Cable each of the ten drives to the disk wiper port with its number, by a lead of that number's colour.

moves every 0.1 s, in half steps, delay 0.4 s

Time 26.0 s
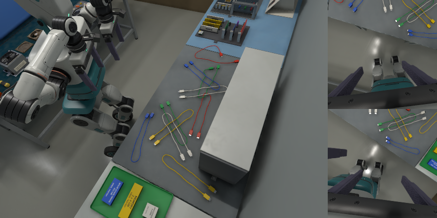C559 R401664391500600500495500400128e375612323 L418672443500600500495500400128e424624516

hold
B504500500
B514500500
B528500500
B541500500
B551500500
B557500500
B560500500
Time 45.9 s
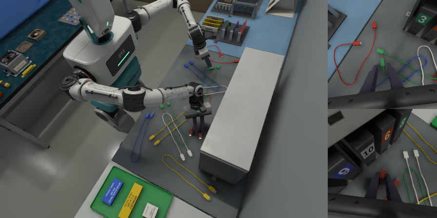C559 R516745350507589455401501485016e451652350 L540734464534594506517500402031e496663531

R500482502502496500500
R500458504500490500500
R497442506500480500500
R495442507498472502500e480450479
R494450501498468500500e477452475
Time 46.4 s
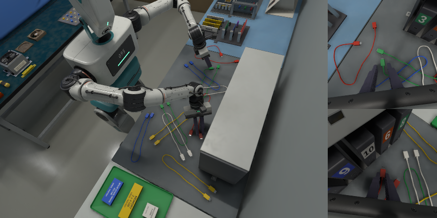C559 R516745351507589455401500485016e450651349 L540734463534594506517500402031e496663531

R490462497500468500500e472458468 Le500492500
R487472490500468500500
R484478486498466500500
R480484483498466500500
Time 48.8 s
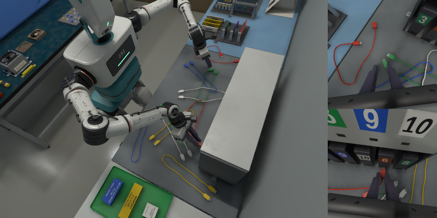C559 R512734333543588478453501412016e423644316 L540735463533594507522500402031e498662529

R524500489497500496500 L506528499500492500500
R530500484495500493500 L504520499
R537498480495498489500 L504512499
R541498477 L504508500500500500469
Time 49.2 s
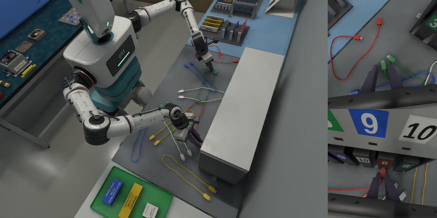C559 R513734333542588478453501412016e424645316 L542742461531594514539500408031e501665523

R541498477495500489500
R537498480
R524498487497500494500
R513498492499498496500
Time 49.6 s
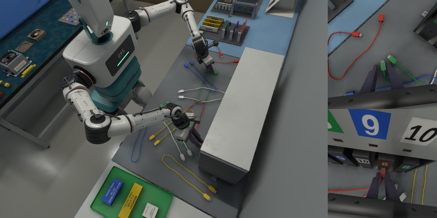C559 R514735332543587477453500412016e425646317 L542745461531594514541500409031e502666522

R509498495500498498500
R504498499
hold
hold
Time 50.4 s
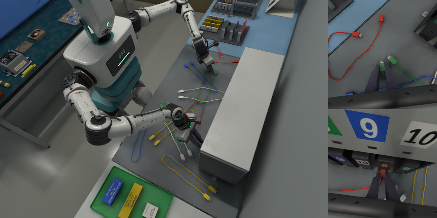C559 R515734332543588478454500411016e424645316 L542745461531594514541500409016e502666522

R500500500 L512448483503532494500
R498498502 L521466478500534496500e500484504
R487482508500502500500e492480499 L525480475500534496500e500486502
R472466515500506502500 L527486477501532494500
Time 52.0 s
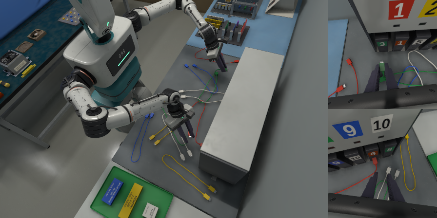C559 R500725335522592469417500444030e425637319 L562731442541589480458499409016e502663522

R503526490
hold
hold
hold
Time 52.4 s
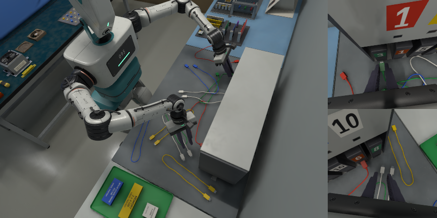C559 R498732330514594469409500459030e426642319 L569734438541589478454500411016e504663518

R505522491 L504500499501500504500
R510542483500502500500 L509500495503500506500
R508544485 L511502493503502504500
R505532491500502500500 L509500495
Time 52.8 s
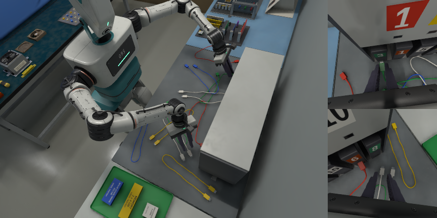C559 R498735329514594469409500459030e427643319 L569734438541588478454500411016e504663518

R502520496 L513500496500500500500
R502514498 L519500490
R500510498 L526500489499500496500
R502508498500500500470 L532502486495500491500
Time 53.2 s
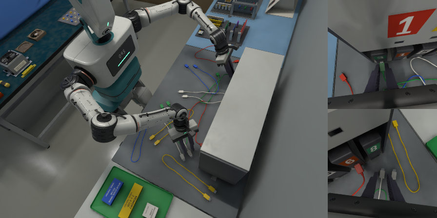C559 R500743326513594469408500460030e429648319 L571734437538590480453500412016e506663514

L536502482494500487500
L538500483
L538500483495498489500
R504504499500500500500
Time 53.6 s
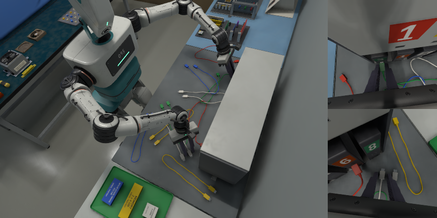C559 R499745326513594469408500461030e429650319 L572734437537591480453499412016e506663512

L528500489495498491500
L517500494497500494500
L511500495497500496500
L506500497
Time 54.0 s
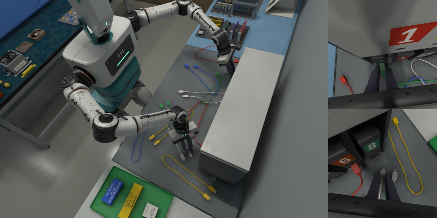C559 R499745326514594469408500461016e429650319 L572734436537591480453500412016e507664512

L506500497499500496500
hold
R502502500
L506500499
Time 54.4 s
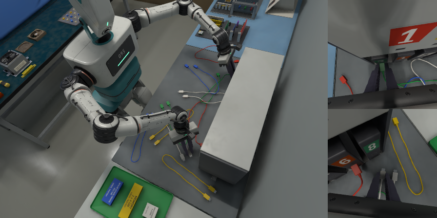C559 R500745326513594469408500461016e429650319 L572734436537591480453499412016e507664513

R500498500 L506500497498500498514
R500476504500496500500
R499450508500492500500e486466496
R498430514500482500500
R501426522498470500500
R508440533498464500500
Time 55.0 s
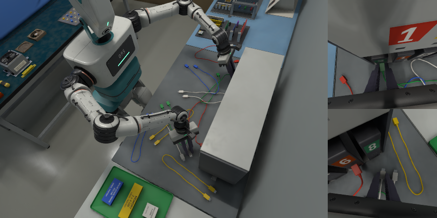C559 R500745326514594468408500461016e428648319 L572734436538590480453500412016e506664513

R515464540498464500500 L498500500
R519484545498464500500 L489486507
R522494547498464498500e511492511 L476468515
R526498554498464498500 L450462526500506502500
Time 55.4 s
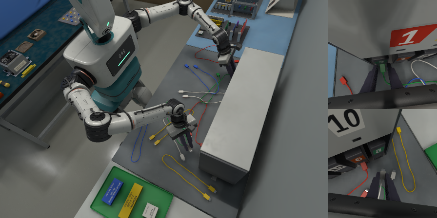C559 R500730330520593471416500445016e424640317 L573734436538590479453500412030e506664513

R532504554498464498500 L431468538502514502500
R547526542500468498500 L426480545503522504500
R559542525500474498500 L426486545503528504500
R556540505500486498500 L434490544503532504500
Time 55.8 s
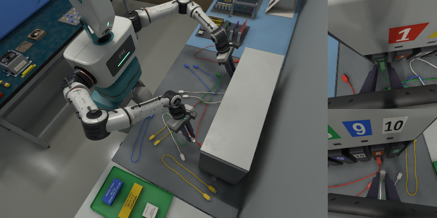C559 R504726340528593476435500424016e426638320 L569730438539590479453499412030e504662519

R544524487500496498500 L441492541503534506500
R524510487 L443494537503534506500
L445496536503532504500
L443494539505532505500
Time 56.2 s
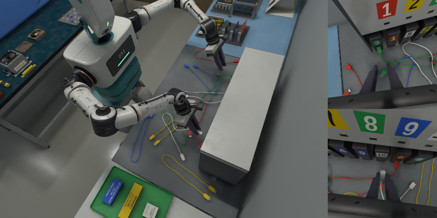C559 R514731348533593482452500412016e431643323 L555725447534591475441500420030e497661530

L438494545505532505500
R500500498 L432494546504528502500
L430496548504522502500
L443504535502514502500
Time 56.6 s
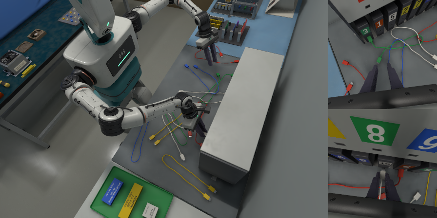C559 R519734346534592482454500411016e434647325 L541724457523593470420500440030e485661543

L463512520502508502500
L483510508
hold
L500500500
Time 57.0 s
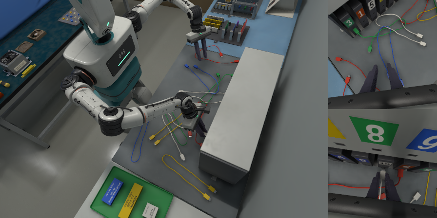C559 R519734346534592482454500411016e434647325 L526722467516594469410500456030e473660551

L500500500500500500500
hold
R506500499
R511500495
R511500495e507500507
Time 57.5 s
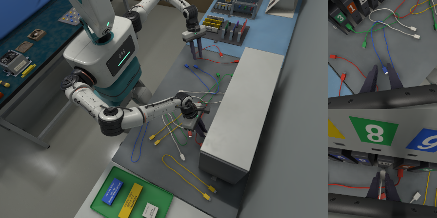C559 R519734346534592482454500411016e434647325 L523724469514594469409500458030e471660552

R511500495e507494509
R513500494e505498507
R515500490e505504505
R522500487497500496500e505506505
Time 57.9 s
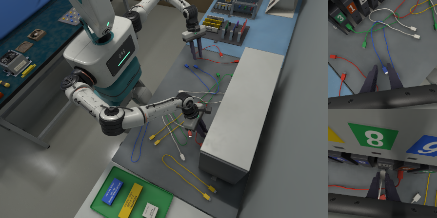C559 R521734345534592482454500411016e435647325 L523724469514594469409500458030e471660552

R528500483495500491500
R535500480495500489500
R539500479495500489500
R537500480
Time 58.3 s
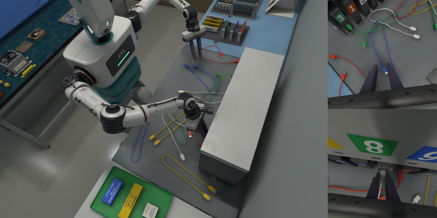C559 R522734345533593483454500411016e436647326 L522724469514594469409500458030e471660552

R535500480
R524500485497500492500
R513500492499500494500
R509500495500500496500
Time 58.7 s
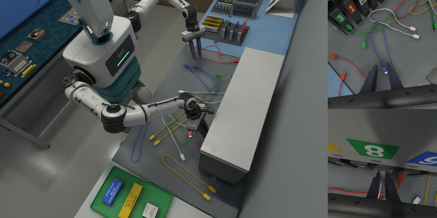C559 R523734344533592481454499411016e437648327 L522723469515594469409500458030e471661552

R504500497
hold
hold
R504500497500500498514 L502502498500510500500
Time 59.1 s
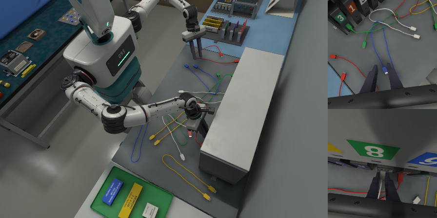C559 R523734344533593482454499411016e436648327 L522724469514594469409500458030e471661552

L502506496500520500500
L502508496500526500500
L502508496500532500500
L502508498500536500500
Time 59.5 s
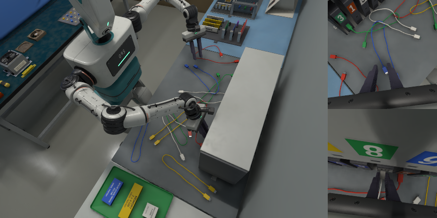C559 R523734344534592482454500411016e436648326 L523724469514594469409500459030e472661552

R498498502 L502506498500536500500
R485480508 L500506500500536500500
R468462514500504500500 L500506500500536500500
R442460513500514502500e475458487 L500504500500536500500
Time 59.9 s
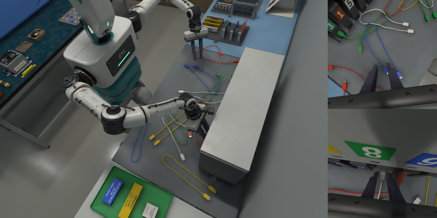C559 R524734344534592482454500411030e436648326 L523726468505594466401500484030e474661551

R421470504500524502500e468458482 L500504500500536500500
R425482487502532502500e468472480 L500504498500536500500
R439490468502536502500e472482482 L500504498500536500500
R453496460501538504500e477486487 L502504500500536498500e520494486
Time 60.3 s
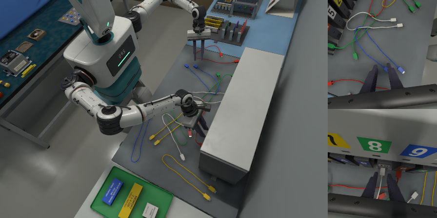C559 R516728346533592480449500414030e432642324 L523727468495594466401500512030e478661548

R459498459503538504500 L500504500500536498500
R459498457502536502500 L500502500500534500500
R457502454502536502500 L498504500500534500500
R456518450502536502500 L500504500500536500500
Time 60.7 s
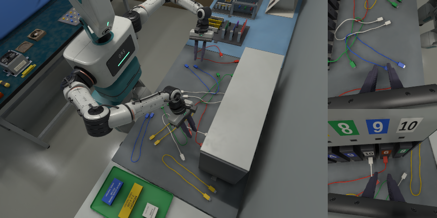C559 R502725341526593473429500430030e425637320 L523728468486594468408500539030e482661545

R456534446502534502500 L502504500500536500500
R471546460502524502500e493518489 L500502500500536500500
R487546478500514500500e502516496 L500502500500536500500
R497530494500506500500 L500504500500536500500
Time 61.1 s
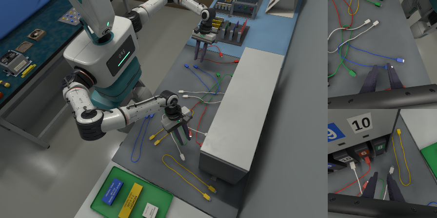C559 R494725332518594470414500450030e422637317 L523728468479594472420500560030e486660542

L500504500500536500500
L500504500500536498500
L500504502500534498500
L500504500500534500500
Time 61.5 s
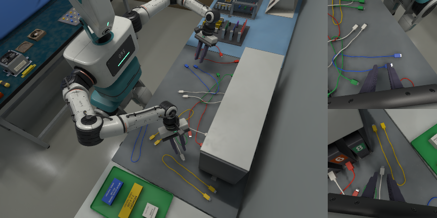C559 R489735325512594468407500464030e420641314 L523729468471594480443500582030e492661536

L500502500500536500500
L500502500500536500500
L500504500500536500500
L500504500500536500500e517494480
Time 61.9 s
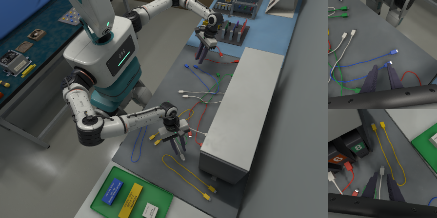C559 R489735325512594468407500464030e420641314 L523730468468594488467500594030e496661532

L500504500500536500500
L500502500500534498500
L500504502500534498500
L500504500500536500500
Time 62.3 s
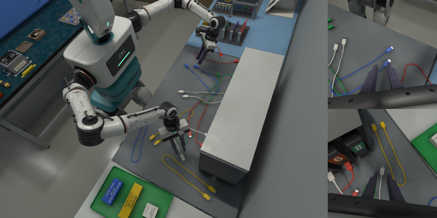C559 R489735325512594468407500464030e420641314 L523731468465594497491500600030e498662528

L498504500502536500500
L500506500500536500500
L500506500500536500500
L500506502500536500500
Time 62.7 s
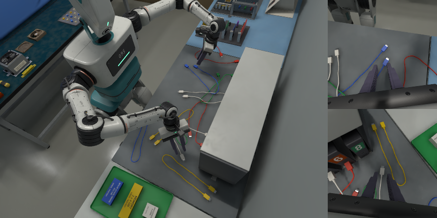C559 R489735325512594468407500464030e420641314 L523731468467594506519500598030e501661524

L498506500500536500500
L498508500500534500500e507494489
L500508502500532500500
L500506502500528500500
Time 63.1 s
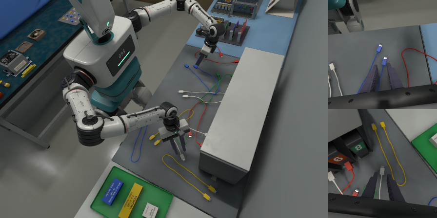C559 R489735325512594468407500464030e420641314 L523733468470594517549500587030e503662520

L498506502500520500500
L500504500500510500500
hold
L500500500
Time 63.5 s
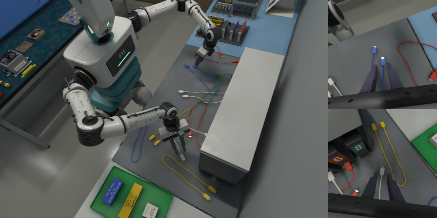C559 R489735325512594468407500464030e420641314 L523734468475594523569500573030e504661518

hold
L498504502
L493522507
L488542515
L488542513500502500500
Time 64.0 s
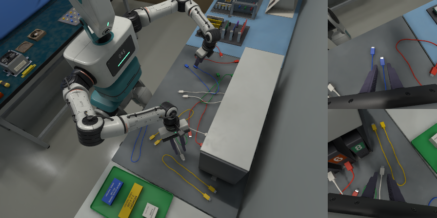C559 R489735325512594468407500464030e420641314 L523735468476594525572500570030e504661518

L493532507
L498522504
L500514502
L500508500
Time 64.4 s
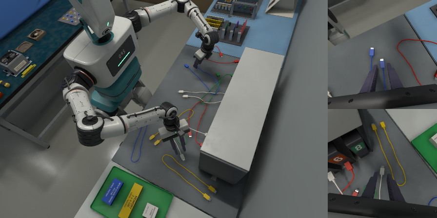C559 R489735325512594468407500464030e420641314 L521741470476594525572500570030e504663519

L500504500
L500502500
L500500500500500500470
L500500500
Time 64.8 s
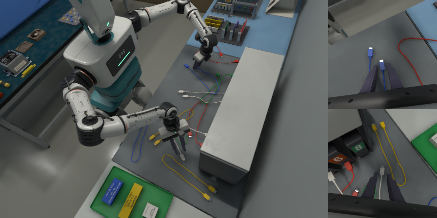C559 R489735325512594468407500464030e420641314 L520745471476594525572500569030e503665520

hold
hold
hold
hold
L502474496500494500500
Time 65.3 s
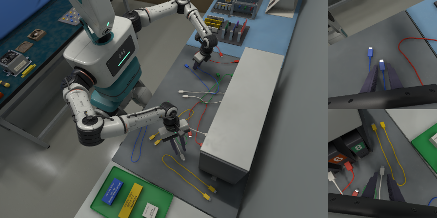C559 R489735325512594468407500464030e420641314 L520746471476594525572500569020e503665519

L505448493500486500500
L506434483500476500500
L508434471500468500500e508476487
L507450457500464500500e513480477
L504472448502462502500e516492470
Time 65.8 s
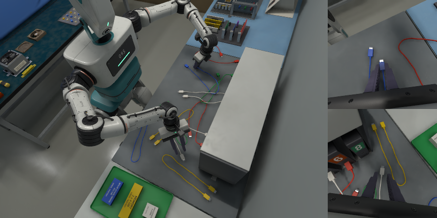C559 R489735325512594468407500464030e420641314 L521743471476594524571500570016e503665520

L502488448502462502500e514500471
L502496452500464500500e511500479
L499498456498464500500e508502485
L499498460498464500500e505502489
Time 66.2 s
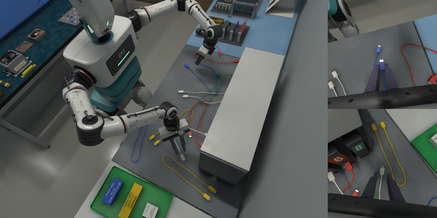C559 R489735325512594468407500464030e420641314 L522729463470594517550500587016e505660515

L500500464500464500500e505502491
L500500464500464500500e505502493
L502500466500464500500e502502496
L502498468498462500500e502500500
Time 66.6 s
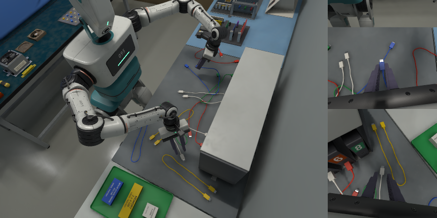C559 R489735325512594468407500464030e420641314 L522728452466594508524500597016e507660511

L502498470498462500500e502500502
L499500472500464500500e500500502
L499500472500464500500e500500502
L501500472500464500500e497502506
